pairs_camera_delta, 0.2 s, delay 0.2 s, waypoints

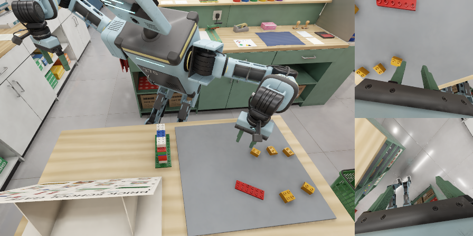R -536 -242 773, 0 68 73, -87 -36 33, 110. L 262 91 664, -1 68 74, -86 -39 34, 41. Base. Camera 625, 0 -68 -73

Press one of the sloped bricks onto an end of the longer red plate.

R: position x=+0 y=+0 z=+0 | L: position x=+57 y=+18 z=+7 rotation rx=-0.4 ry=+5.7 rz=+6.0 | base forward=+0 left=+0 turn_left=+0.0
